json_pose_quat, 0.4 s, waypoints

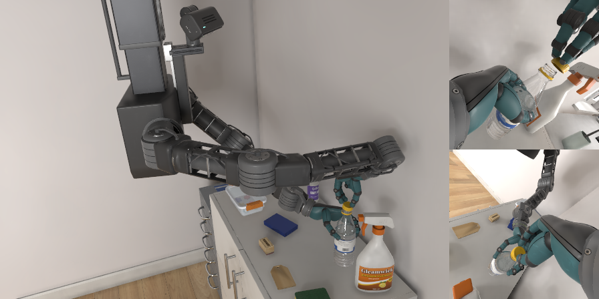R 584 -306 243, 0 -1 -100, -57 82 -1, 18, tips 15 30 125, 24 63 125, 6 62 125, -10 41 64. L 584 -311 121, 24 -91 -34, -97 -25 -1, 52, tips 15 -15 124, 21 -81 125, 4 -82 125, -12 -84 121. Base. Camera 231 -1313 955, 0 90 -44, 100 -4 -9
{"right": {"position": [0.584, -0.306, 0.243], "rotation": [0.001, -0.296, 0.955, -0.004], "gripper": 0.018, "thumb": [0.015, 0.030, 0.125], "index": [0.024, 0.063, 0.125], "middle": [0.006, 0.062, 0.125], "ring": [-0.010, 0.041, 0.064]}, "left": {"position": [0.584, -0.311, 0.121], "rotation": [0.349, 0.647, -0.502, 0.456], "gripper": 0.052, "thumb": [0.015, -0.015, 0.124], "index": [0.021, -0.081, 0.125], "middle": [0.004, -0.082, 0.125], "ring": [-0.012, -0.084, 0.121]}, "base": [0.000, 0.000, 0.000]}

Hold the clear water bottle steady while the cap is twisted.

{"right": {"position": [0.583, -0.301, 0.241], "rotation": [0.011, -0.296, 0.954, -0.051], "gripper": 0.016, "thumb": [0.015, 0.031, 0.124], "index": [0.024, 0.062, 0.125], "ring": [-0.010, 0.041, 0.065]}, "left": {"position": [0.584, -0.310, 0.121], "rotation": [0.349, 0.647, -0.501, 0.456], "gripper": 0.037, "thumb": [0.017, -0.052, 0.114], "index": [0.020, -0.057, 0.120], "middle": [0.004, -0.071, 0.123], "ring": [-0.012, -0.078, 0.121]}}
